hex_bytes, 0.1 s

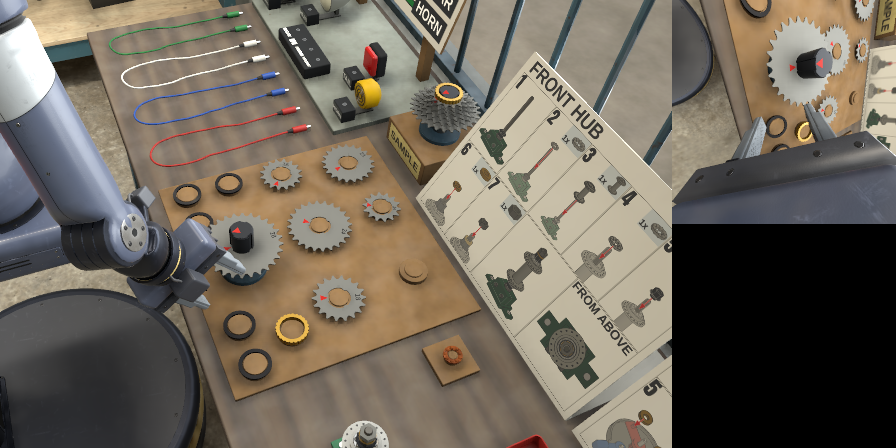R -109 758 511, 44 84 32, 68 -54 49, 58. Base. Camera 828, 5 77 63, 100 -7 0

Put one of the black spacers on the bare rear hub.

7D67FC8218D68057FE799800800800
